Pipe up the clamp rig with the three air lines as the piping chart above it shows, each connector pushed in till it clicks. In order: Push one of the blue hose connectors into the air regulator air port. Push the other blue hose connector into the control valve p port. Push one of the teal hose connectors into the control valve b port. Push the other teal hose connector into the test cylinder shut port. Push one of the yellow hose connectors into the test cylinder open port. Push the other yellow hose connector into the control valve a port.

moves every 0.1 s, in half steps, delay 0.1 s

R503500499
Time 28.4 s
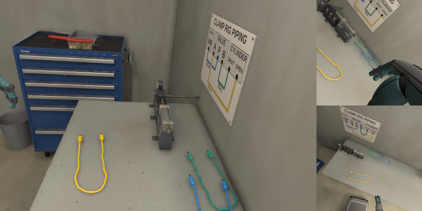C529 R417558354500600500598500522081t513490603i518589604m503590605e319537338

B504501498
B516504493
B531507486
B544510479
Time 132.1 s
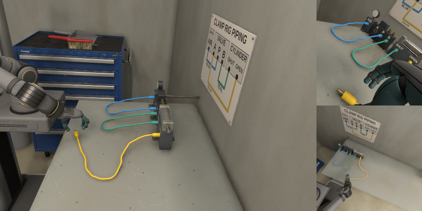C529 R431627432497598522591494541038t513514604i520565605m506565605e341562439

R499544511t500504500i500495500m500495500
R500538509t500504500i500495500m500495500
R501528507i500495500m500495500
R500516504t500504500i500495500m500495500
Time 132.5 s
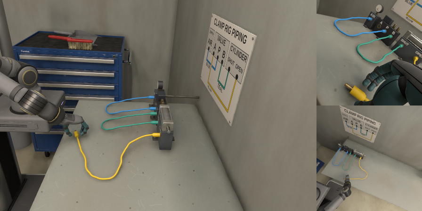C529 R431634434497598522592494540027t513519604i520558605m506559605e341564437

R501508503t500504500i500495500m500495500
R502504501t500504500i500495500m500495500
Rt500504500i500495500m500495500
Rt500504500i500495500m500495500
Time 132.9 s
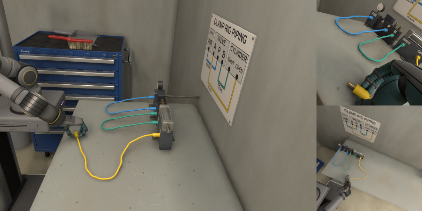C529 R431635434497598521592494540018t513523604i520553605m506553605e341564437

Rt499504500i500495500m500495500
Rt499505500i500494500m500495500
Rt500502499i500498499m500499499
Rt501507498i499497498m499497498
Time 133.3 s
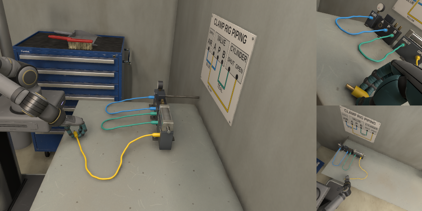C529 R431635434497598521592494540011t513525605i520549606m506549606e341564437

R500502500t501512496i499495497m499495497
Rt502515495i498494497m499494497
Ri499494498
R503492499500502500500i499493498
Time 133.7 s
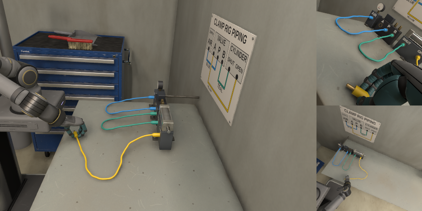C529 R431635434497598521592494540009t513527604i520549605m505548605e341564437

R506476501500508500500i499493498
R512450502500516500500
R520422504500526500500
R535406507500536500500
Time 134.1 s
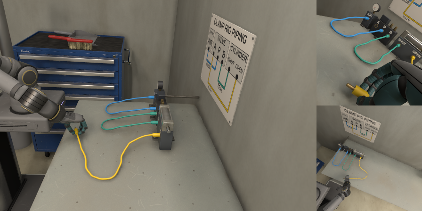C529 R432630434498598522594494535009t513527604i520549605m505548605e341562439

R552402517500542500500
R572416527500546500500
R590436535500546500500
R604456542500544500500
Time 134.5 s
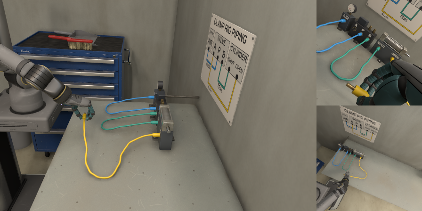C529 R441615437503598521599495510009t513527604i520549605m505549605e343552448

R614470550500544500500
R618478555500546500500
R616482558498550499500
R605486563498554499500
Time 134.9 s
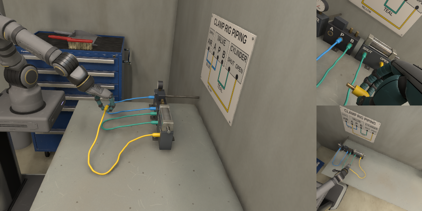C529 R460610446508598520599496483009t513527604i520549605m505548605e357543459

R586490564496558498500e568478584
R566494567499560497500
R549498569499564497500
R536504572499568497500
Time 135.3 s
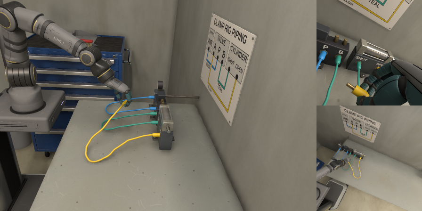C529 R474608457513598516587496451009t513527604i520549605m505548605e370539473

R526508571498572499500
R519510569497572496500
R513512568497572496500t501512496i498492497
R510512571497572496500
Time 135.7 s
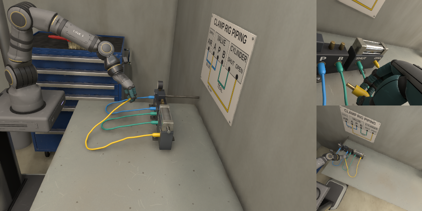C529 R479610469519598509561495421009t513527604i520549605m505548605e377539480

R508514570498572499500
R510518571498572499500
R513530568500568500500
R520544561500560500500
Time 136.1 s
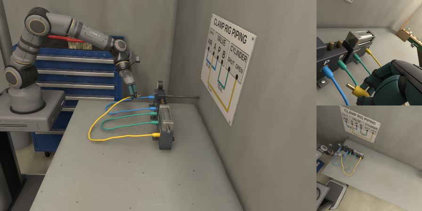C529 R480613481522598499522494403009t513527604i520548605m505548605e389544483

R527558542500540500500
R529560522498522499500
R525550509
R517536502
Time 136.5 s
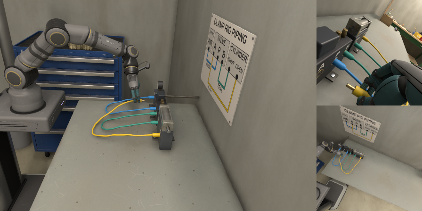C529 R485622488521598494499494400009t512527604i520548605m505548605e403553487

hold
hold
R503500499
hold
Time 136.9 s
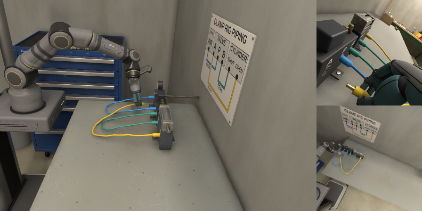C529 R486625488521597493499493400009t512527604i520548605m505548605e406556488

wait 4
R499498497
hold
hold
hold
R513498500500502500500
R527498501
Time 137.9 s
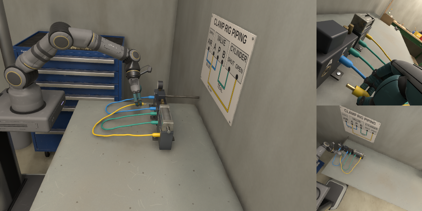C529 R486625488521597493499494400009t512527604i520548605m505548605e406556488

R541498504
R546498504500502500500
R541498504
R530498503
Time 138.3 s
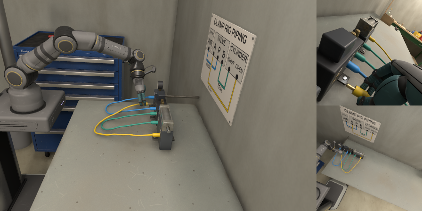C529 R492625489521598493498493400009t512527604i520548605m505548605e410561489

R521498502
R513498500
R509500500
hold
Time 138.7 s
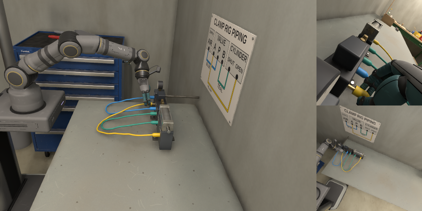C529 R497625489521598493498493400009t512527604i520548605m505548605e413566491

hold
hold
Rt503517494i498490496m500493497
R502498501t504530486i497483492m500486493
R506498501t507540476i496478488m499481489
